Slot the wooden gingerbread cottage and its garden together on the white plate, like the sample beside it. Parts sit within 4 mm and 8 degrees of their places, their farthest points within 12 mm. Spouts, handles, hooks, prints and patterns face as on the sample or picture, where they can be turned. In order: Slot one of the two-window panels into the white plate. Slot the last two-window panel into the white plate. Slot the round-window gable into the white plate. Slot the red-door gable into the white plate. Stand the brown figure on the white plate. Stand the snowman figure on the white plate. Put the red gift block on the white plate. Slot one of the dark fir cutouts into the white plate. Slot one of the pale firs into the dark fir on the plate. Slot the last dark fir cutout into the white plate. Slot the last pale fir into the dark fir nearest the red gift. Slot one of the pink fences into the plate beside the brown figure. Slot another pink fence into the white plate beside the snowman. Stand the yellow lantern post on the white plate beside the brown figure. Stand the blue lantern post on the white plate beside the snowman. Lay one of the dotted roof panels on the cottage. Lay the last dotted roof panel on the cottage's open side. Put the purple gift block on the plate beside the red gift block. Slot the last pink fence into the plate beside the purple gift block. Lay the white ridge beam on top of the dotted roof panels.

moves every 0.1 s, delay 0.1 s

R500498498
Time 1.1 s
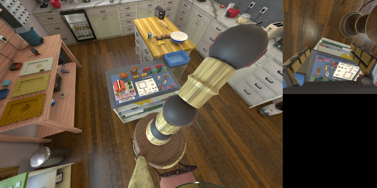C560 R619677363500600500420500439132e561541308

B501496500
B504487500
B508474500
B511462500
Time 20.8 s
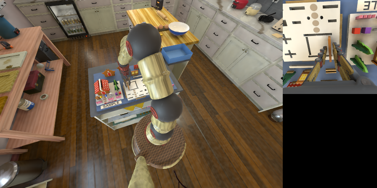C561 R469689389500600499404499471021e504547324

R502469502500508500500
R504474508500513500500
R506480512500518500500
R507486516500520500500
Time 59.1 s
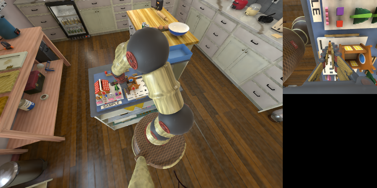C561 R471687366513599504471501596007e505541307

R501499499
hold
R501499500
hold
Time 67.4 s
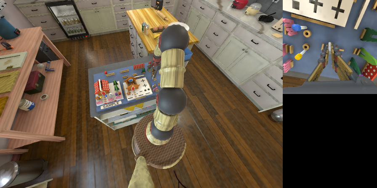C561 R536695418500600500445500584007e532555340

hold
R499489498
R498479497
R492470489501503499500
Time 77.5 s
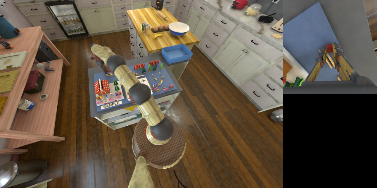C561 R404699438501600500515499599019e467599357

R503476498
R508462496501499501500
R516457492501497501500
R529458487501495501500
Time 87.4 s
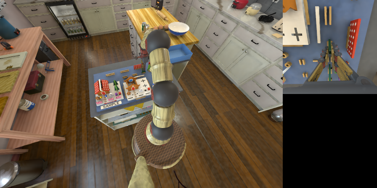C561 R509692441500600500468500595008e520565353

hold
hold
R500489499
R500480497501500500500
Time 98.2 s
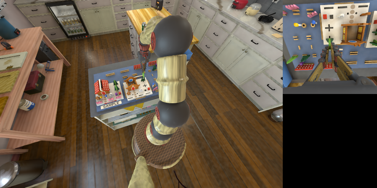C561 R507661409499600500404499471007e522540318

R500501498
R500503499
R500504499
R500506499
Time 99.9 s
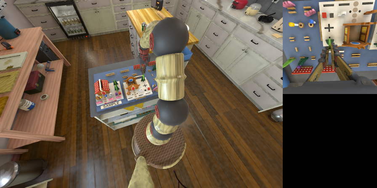C561 R507670409499600500404499472007e521543323

R501510498
R501511498
R500512499499500499500
R500512500498500499500
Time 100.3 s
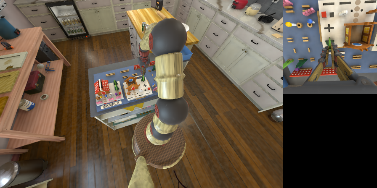C561 R507674409499600500404499472007e521544324

R500512500498500499500
R500511500498500500500
R500508500
R500505500
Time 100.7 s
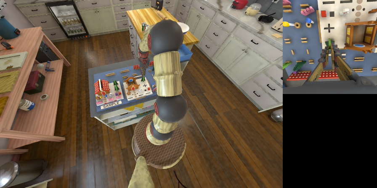C561 R507678410500600497404499471007e520546328

R500505499501500500500
R501507497502500500500
R501509496503500500500
R501509496503500500500
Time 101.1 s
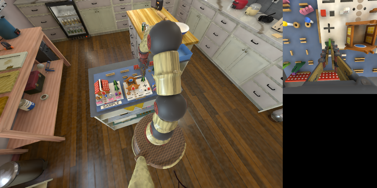C561 R507680410500600497404499471007e520547329

R501507497
hold
hold
R501501498500500500513
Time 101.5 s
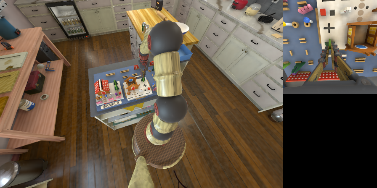C560 R507682410499600500404499471007e520547329

R501499498
R501498498
hold
hold
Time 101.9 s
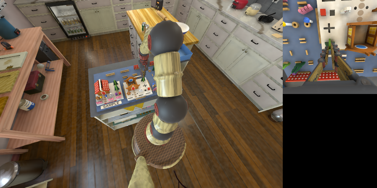C561 R507682409499600500404499471010e521547327

hold
hold
hold
R499490499
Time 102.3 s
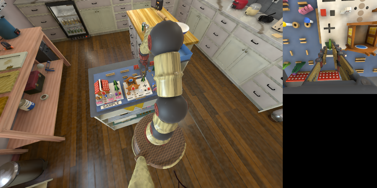C561 R507682409499600500404499471019e521547327

R500481500500498500500
R503477503500491500500
R507480506500485500503
R510485511500482500500
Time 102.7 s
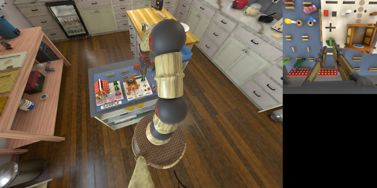C561 R508675410499600500407499463020e521545325

R512488515500481500500
R514491517500481500500
R515492518500481500500
R515494517500481499500
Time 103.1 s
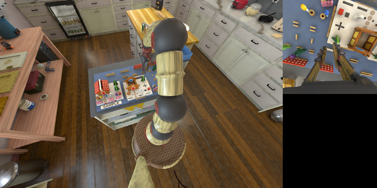C561 R513671417499600499420499440023e523545327

R516494518501481499500
R516495519501481500500
R516496519500481500500
R516498519500481500500
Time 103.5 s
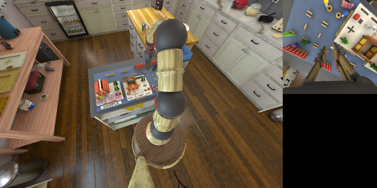C561 R520669425499600499440499420023e525548333

R516498520501481499500
R516499520501481499500
R516500519501481500500
R516501519500481500500
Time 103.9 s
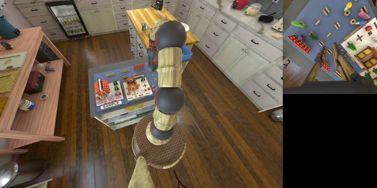C561 R527669433500600499465499406023e528551339

R516501519501482500500
R515502518501482500500
R514504517501481499500
R514505517501481499500
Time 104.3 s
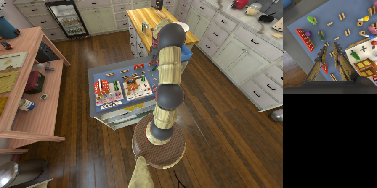C561 R534671442500600499492499400023e531556346

R513507516500481500500
R511509513500481500500
R509512510501482500500
R506514506501487500500
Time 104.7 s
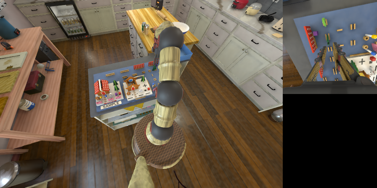C561 R539675448500600498520498402023e533562352

R503513501501492500500
R500508499
hold
hold
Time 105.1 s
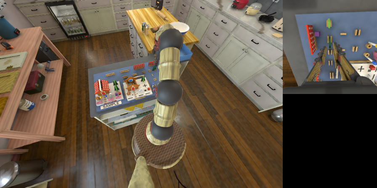C561 R540680450500600499530499405023e534565355

hold
R500502498
R499508498
R499515497
R499519498
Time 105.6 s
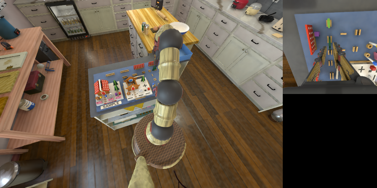C561 R540682450500600499529499404023e534566355

R500518499
R500515499500500500477
R500510499
R500507498
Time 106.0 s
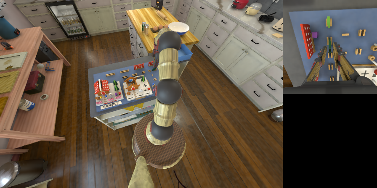C561 R540690449500600499530499404023e534569357

R500502498
hold
hold
hold
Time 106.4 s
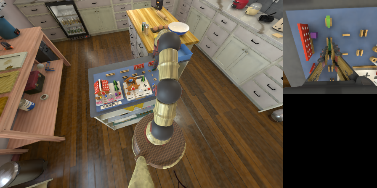C561 R540692449500600499530499404008e534570358

hold
hold
R500488498
R499477496
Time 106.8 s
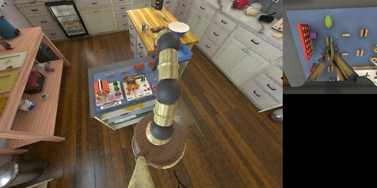C561 R540692449500600499529499404007e534570358

R493468484
R486468470499500501500
R480472458499500502500
R478479451499500503500
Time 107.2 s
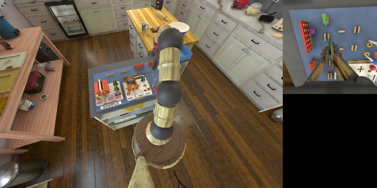C561 R537682443500600499530500404007e532562350

R476487448
R476492448499501502500
R475495448498501502500
R475497447498500503500
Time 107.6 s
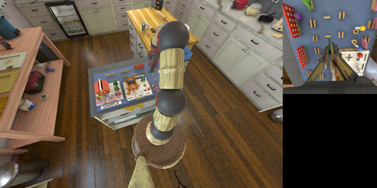C561 R527676424497600500529501404007e529550335

R475501447
R476505448498500502500
R479511454498500502500
R483516464499500503500
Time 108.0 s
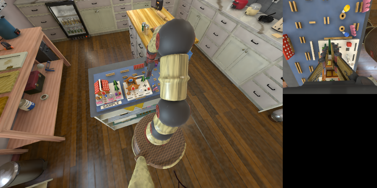C561 R517677403494600498529500404007e526543321

R490518478
R496516491
R500510498
hold
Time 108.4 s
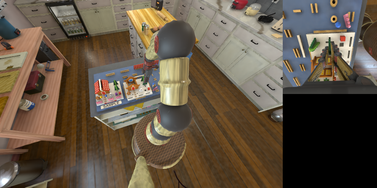C560 R512684393492600497529500404007e525543319

hold
R500497498
hold
R500500499
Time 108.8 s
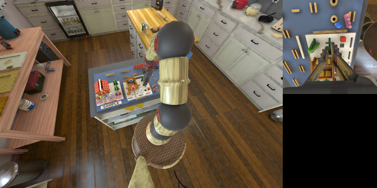C561 R512685393492600497529500404007e525543319

R501503499499500500500
R501504499
R501504499
R501502499
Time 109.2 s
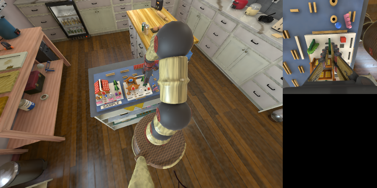C561 R512687393492600496529499404007e525544320

R502501499
R501501498501500497500
R498503498502500494500
R496505497502500493500
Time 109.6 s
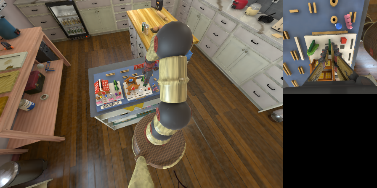C561 R512688393493600497529499404007e525544321

R497507498502500495500
R499508498
R500507498
R500505498
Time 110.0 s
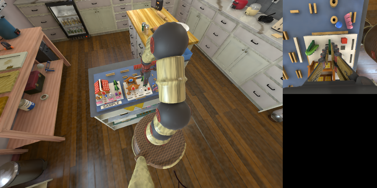C560 R511690393500600499529499404007e522545322

hold
hold
R500501498499500500513
R500499498
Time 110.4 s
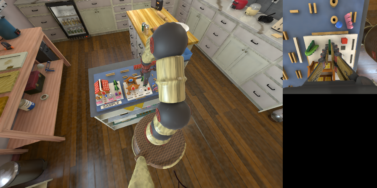C560 R511690393500600499529499404007e522545322

R500498498
hold
hold
hold
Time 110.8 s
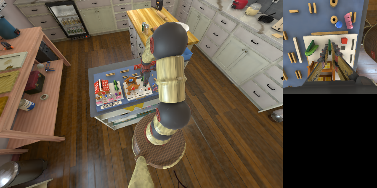C561 R511690392501600498529498404013e522545321

hold
hold
hold
R500488499
R500476499
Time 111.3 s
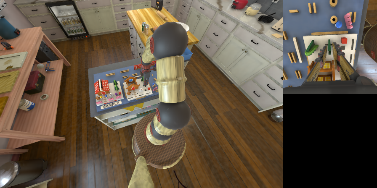C561 R511690392500600498529498404020e522545321

R503465502
R507462507500500500503
R516466521
R525474534
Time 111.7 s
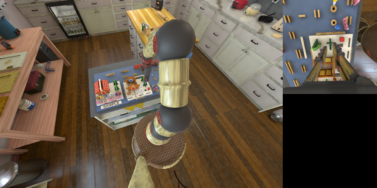C560 R513676395500600499529499404020e523541316

R532483542
R534487544
R535490543
R535492543
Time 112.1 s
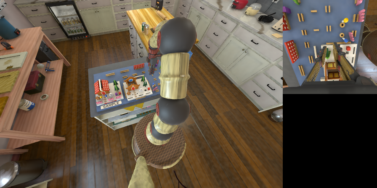C561 R526670412500600498529498404023e527543323

R534494543502501499500
R534496544
R534498544
R534500544
